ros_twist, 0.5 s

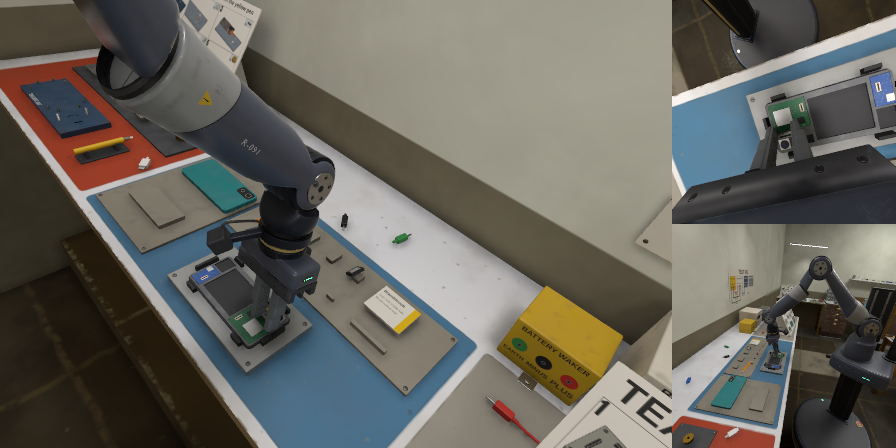R 277 -389 29, -18 16 -97, 84 53 -7, 21. Base. Camera -75 -350 522, 72 -24 -65, -20 -97 14

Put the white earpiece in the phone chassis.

twist: {linear: {x: 0.008, y: 0.000, z: -0.004}, angular: {x: -0.07, y: -0.05, z: 0.02}}
gripper: {position: 0.016}
cmd_vel: {linear: {x: 0.000, y: 0.000}, angular: {z: 0.000}}
